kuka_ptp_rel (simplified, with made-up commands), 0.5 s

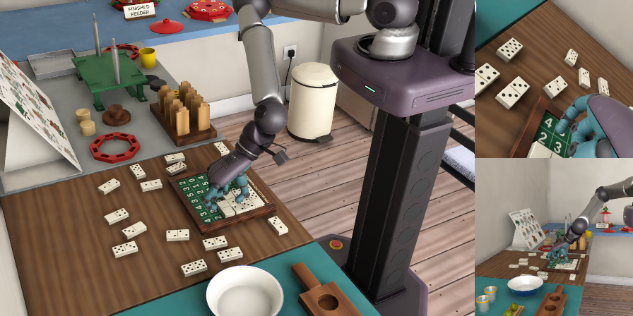R joints 54 99 56 117 23 -60 -88, 479 31 36, 0 0 -100, 100 -2 0, 30, tips 16 16 111, 16 78 113, 6 44 66, -10 40 58, -22 41 52. Torso joints 812. Base. Camera 910 896 869, -38 -72 -58, -89 45 3

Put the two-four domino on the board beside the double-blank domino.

PTP_REL {A1 -16.87, A2 4.97, A3 7.94, A4 -9.65, A5 4.87, A6 -9.32, A7 3.04}
GRIP(39.0)
SET_thumb({thumb_x -0.1, thumb_y -1.1, thumb_z 0.5})
SET_middle({middle_x 0.0, middle_y -0.7, middle_z 4.6})
SET_ring({ring_x 0.1, ring_y 0.0, ring_z 2.6})
SET_little({little_x 0.6, little_y -1.5, little_z 4.3})
SET_torso({t1 -0.8})
